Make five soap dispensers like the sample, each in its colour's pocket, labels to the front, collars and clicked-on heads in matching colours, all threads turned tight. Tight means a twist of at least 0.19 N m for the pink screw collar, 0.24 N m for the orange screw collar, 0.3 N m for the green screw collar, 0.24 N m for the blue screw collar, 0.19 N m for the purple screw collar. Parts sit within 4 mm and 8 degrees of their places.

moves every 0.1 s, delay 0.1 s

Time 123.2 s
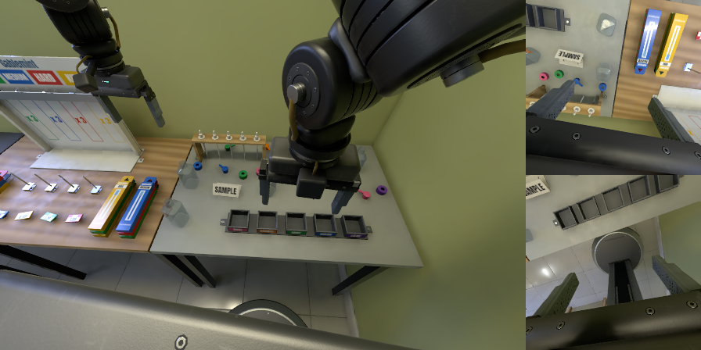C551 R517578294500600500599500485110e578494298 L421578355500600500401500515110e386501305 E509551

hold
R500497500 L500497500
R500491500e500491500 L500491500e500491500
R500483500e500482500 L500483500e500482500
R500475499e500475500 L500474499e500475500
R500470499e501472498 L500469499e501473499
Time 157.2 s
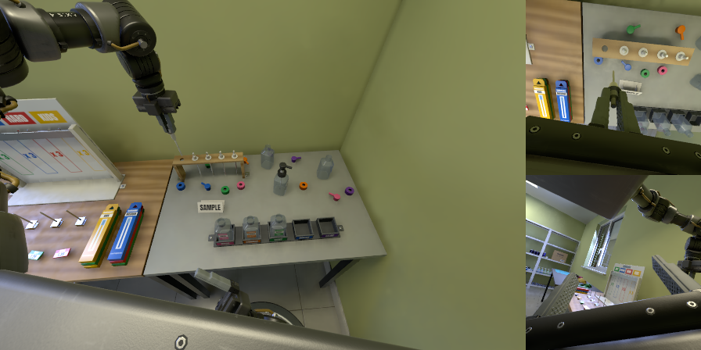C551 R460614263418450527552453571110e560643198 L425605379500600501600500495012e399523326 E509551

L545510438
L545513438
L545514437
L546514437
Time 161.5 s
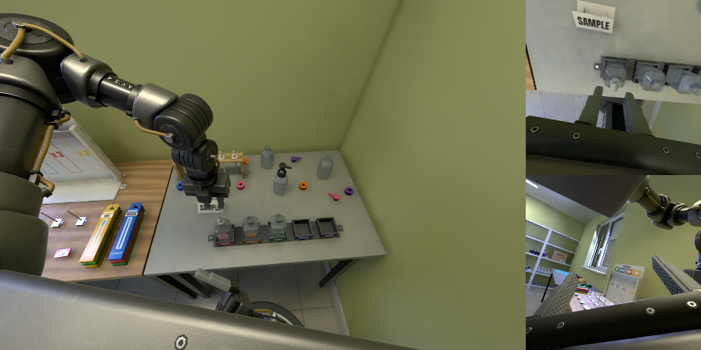C551 R460614263418450527552453571110e560643198 L464629326500600500600500494032e410533334 E509551

L470502557
L467509565
L465514569e490511498
L465517569e500511502
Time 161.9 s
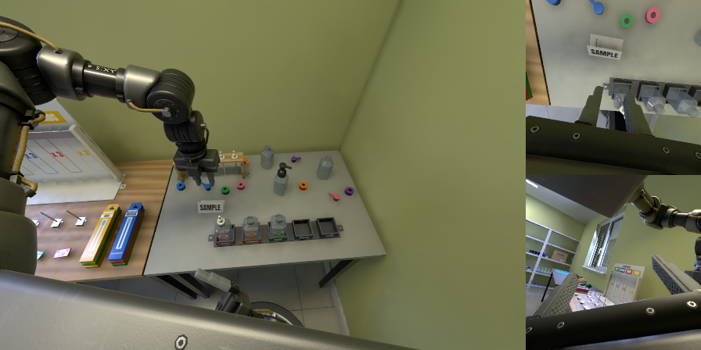C551 R460614263418450527552453571110e560643198 L454627346500600500600500495032e401533330 E509551

L464517570e507512505
L465517569e516514509
L465517569
L468516565501500500500
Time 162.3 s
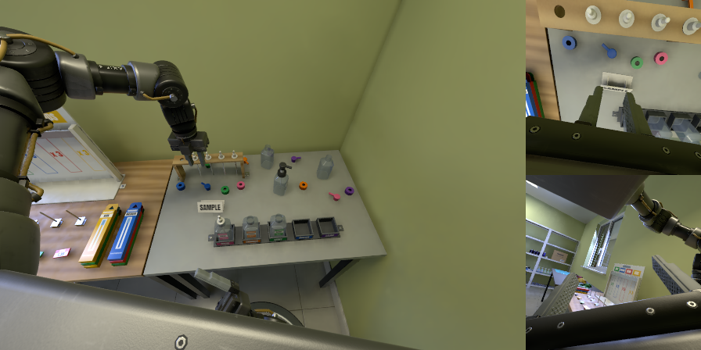C551 R460614263418450527552453571110e560643198 L440633372500600499600500495032e403537332 E509551

L475513552
L483509536e526522510
L492505519
hold
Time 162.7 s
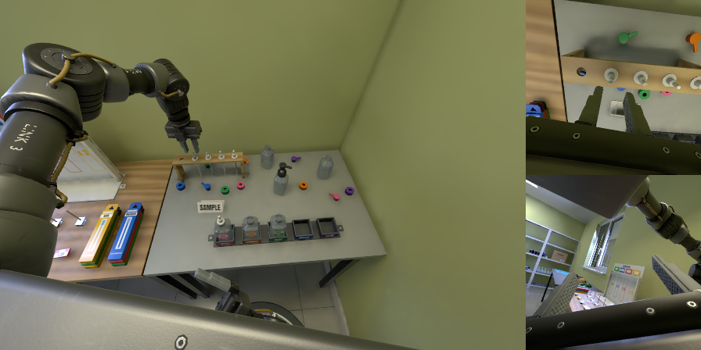C551 R460614263418450527553453571110e560643197 L430638392500600499600499495032e414545336 E509551

hold
hold
hold
L500506500
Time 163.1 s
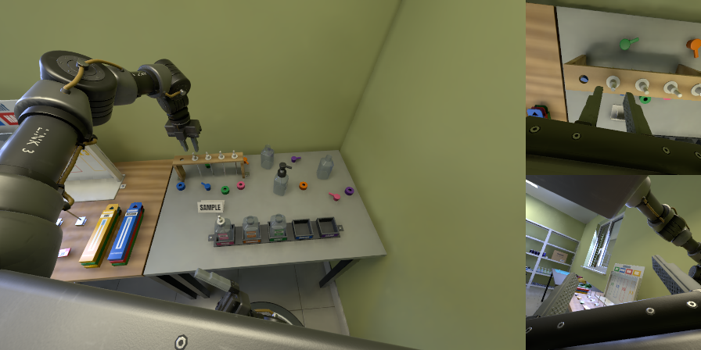C551 R460614263418450527552453571110e560643198 L429639394500600500600500495032e416547337 E509551

L500513499
L500523499
L500527499
L500524500e504521500
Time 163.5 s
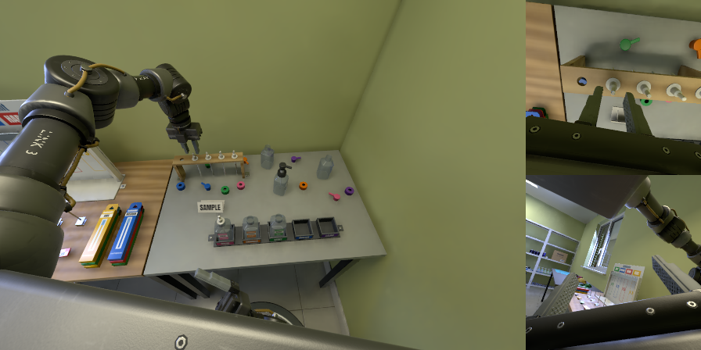C551 R460614263418450527552453571110e560643198 L429643394500600500600500495032e416550337 E509551

L500516500500500500477e502517500
L500507500e501510499
hold
hold
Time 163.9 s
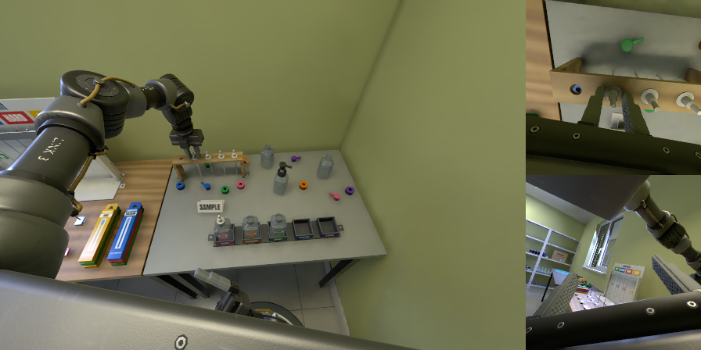C551 R460613263418450527552453571110e560643197 L429649394500600500600500495021e418555337 E509551

hold
hold
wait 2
L500489500
L500475500
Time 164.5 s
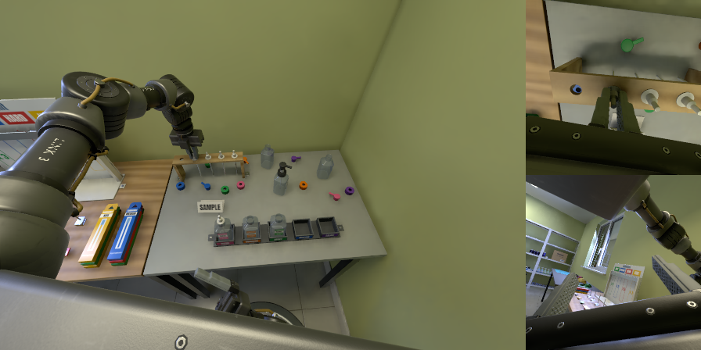C551 R460613263418450527552453571110e560643198 L429649394500600500600500495012e418556337 E509551

L500452500
L500435499
L501426499
L502427498
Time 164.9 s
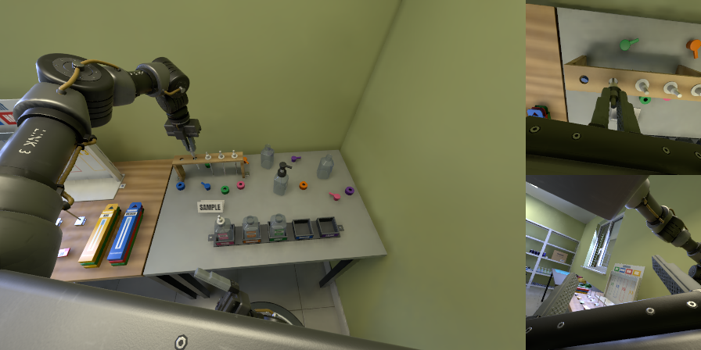C551 R460613263418450527552453571110e560643197 L429635394500600500600500495012e415546336 E509551

L506439494
L511452488e497461491
L520466477e489463487
L528476467e485467486
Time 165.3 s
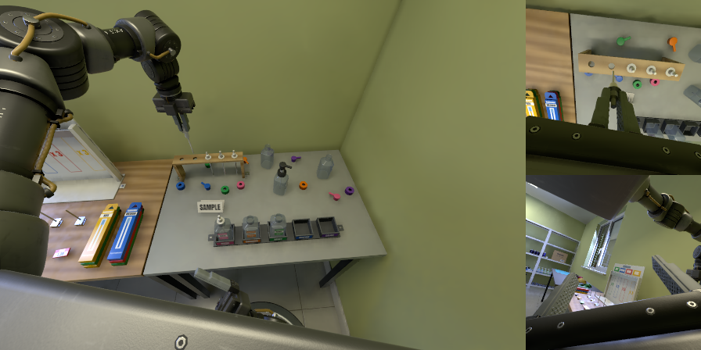C551 R460613263418450527552453571110e560643198 L431611392500600500600500495012e413530334 E509551

L537488456e483479488
L544497449e489482490
L549506443e495489494
L552510441e502494498
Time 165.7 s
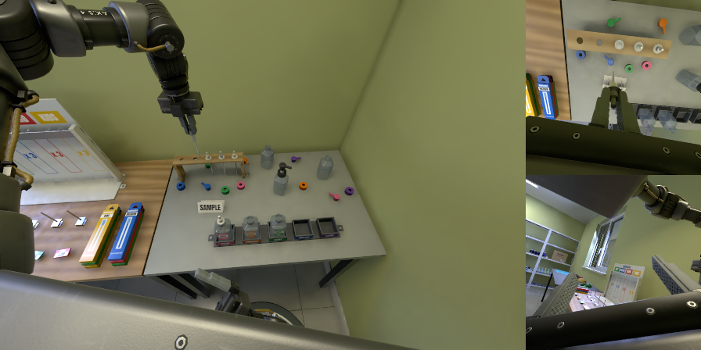C551 R460614263418450527552453571110e560643198 L444605377500600501600500495012e408520329 E509551

L554513438
L554513438
L554514438
L553513439
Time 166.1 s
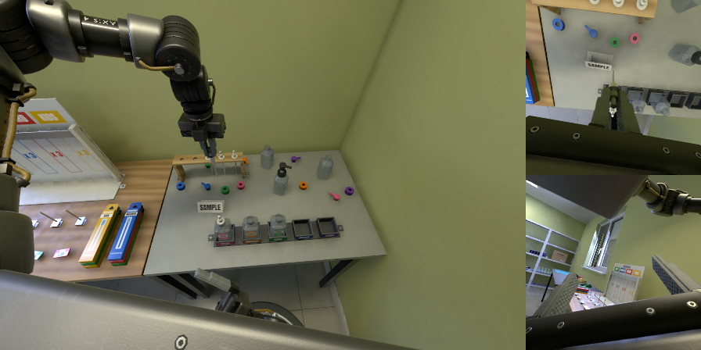C551 R460614263418450527552453571110e560643198 L463609354500600501600500495012e411519329 E509551

L554514439e545503510
L551513442
L541510454
L528506468
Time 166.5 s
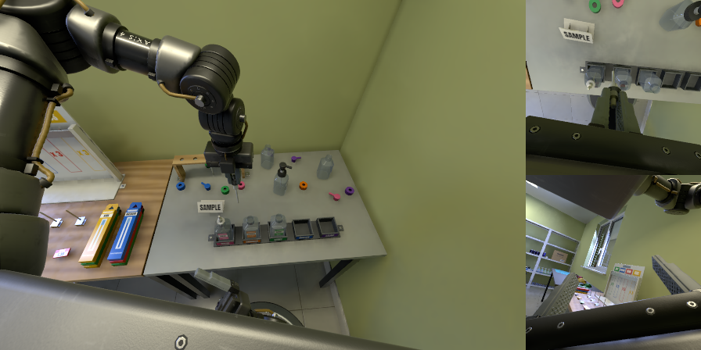C551 R460614263418450527552453571110e560643198 L483614332500600500600500495012e427520333 E509551

L514504484
L505502494
hold
hold
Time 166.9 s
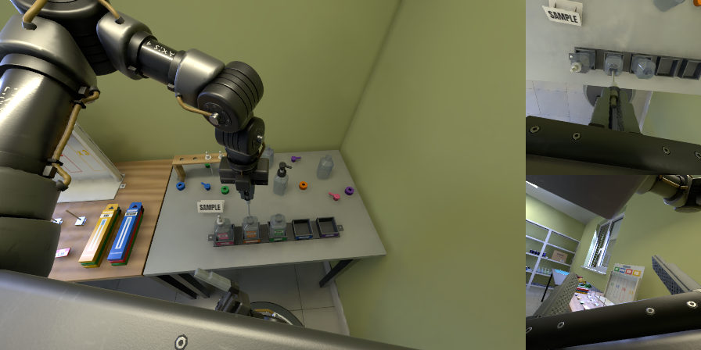C551 R460613263418450527552453571110e560643198 L490616323500600500600500495012e435521334 E509551

hold
L501508499
L501517499
L500529499
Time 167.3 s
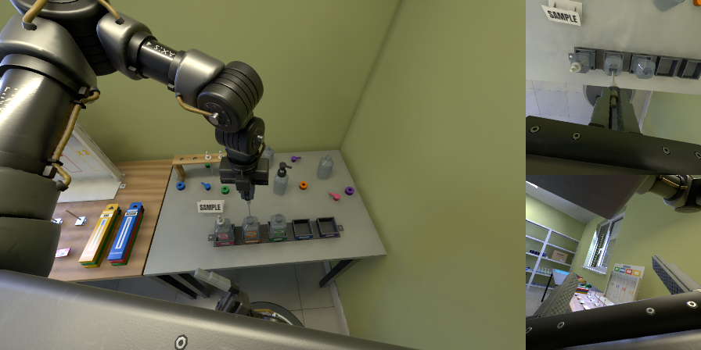C551 R460613263418450527552453571110e560643198 L490616324500600500600500495012e435522334 E509551

L500535500
L500539500
L500540500e509529506
L500539499e508528505
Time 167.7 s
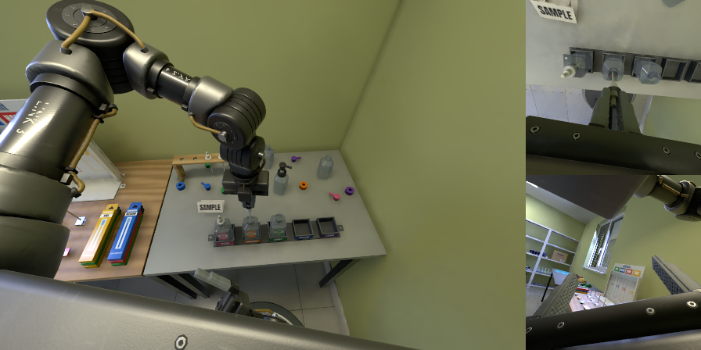C551 R460613263418450527552453571110e560643198 L490628323500600500600500495012e437532337 E509551

L500536500
L500529500
L500522500
L500515500
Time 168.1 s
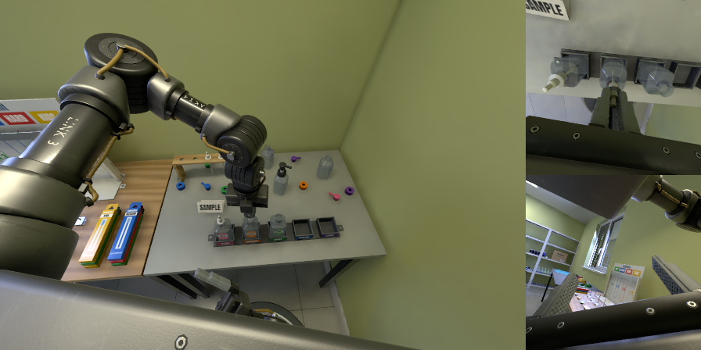C551 R460614263418450527552453571110e560643198 L490642323500600500600500495012e440542339 E509551

L500513499
L500508500
hold
hold
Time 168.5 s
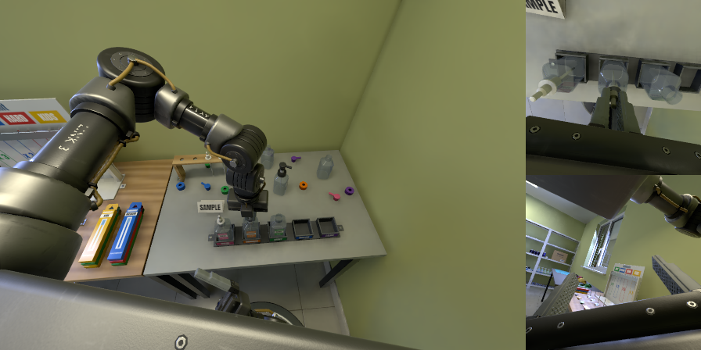C551 R460614263418450527552453571110e560643198 L490647323500600500600500495012e440547339 E509551

hold
L500500500500500500514
hold
hold
hold
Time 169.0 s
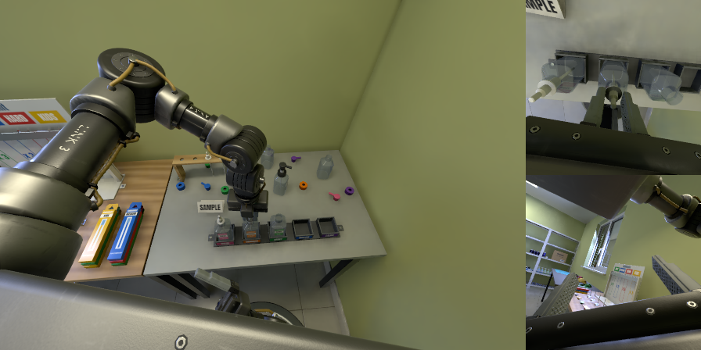C551 R460614263418450527552453571110e560643198 L490647323500600500600500495026e440547339 E509551

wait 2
L500490499
L500479500
L499463502
L498454506501500501506
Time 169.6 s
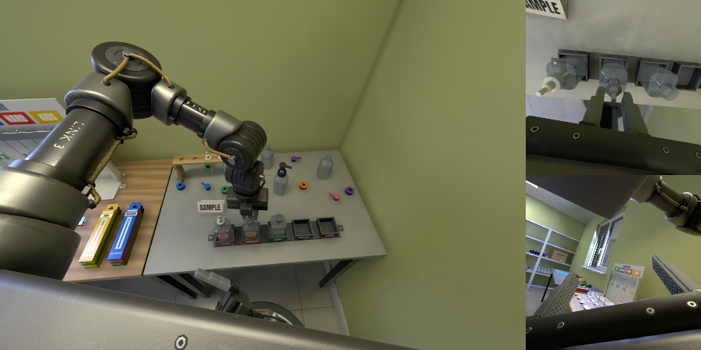C551 R460614263418450527552453571110e560643198 L490643323500600500600500495026e440544339 E509551

L496455514
L494465524
L491478536e481481496
L488488547e482489497
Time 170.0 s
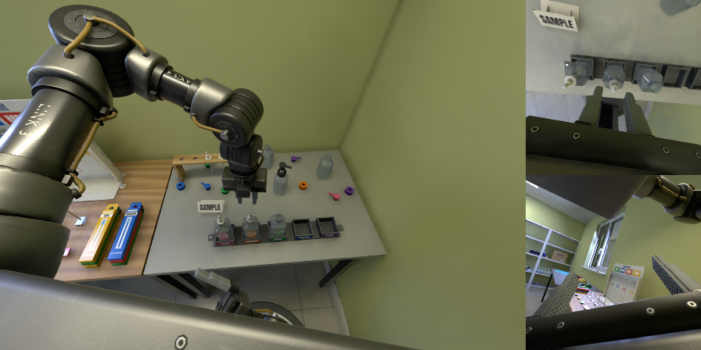C551 R460614263418450527552453571110e560643198 L488627330500600501600501495032e436532337 E509551

L484500558e485498499
L482508566
L481514570
L481516572
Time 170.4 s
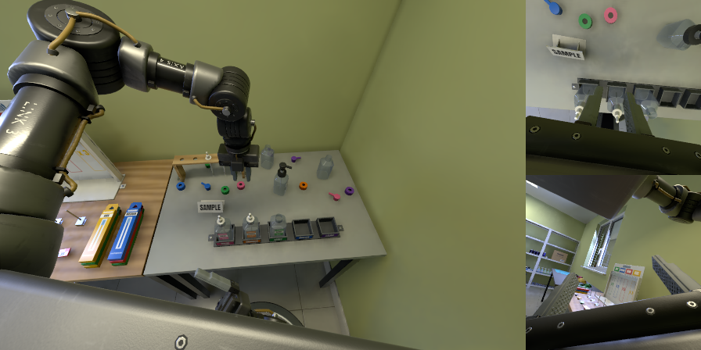C551 R460614263418450527552453571110e560643198 L483627351499600500600501495032e430530337 E509551

L481518573500500500500
L481518571
L482517568
L484516563
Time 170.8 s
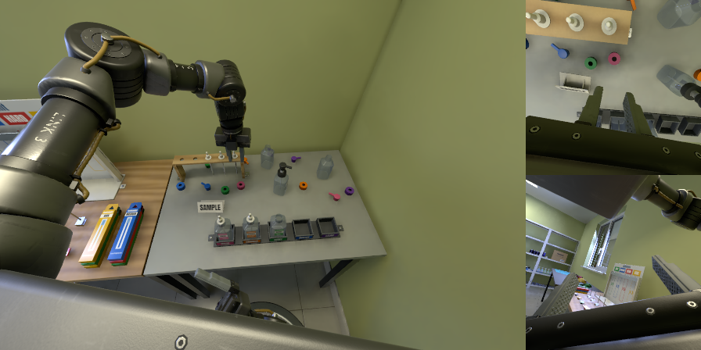C551 R460614263418450527552453571110e560643198 L475634378500600499600500495032e434538338 E509551

L487513552
L491510538
L496505521
L499502508501500500500
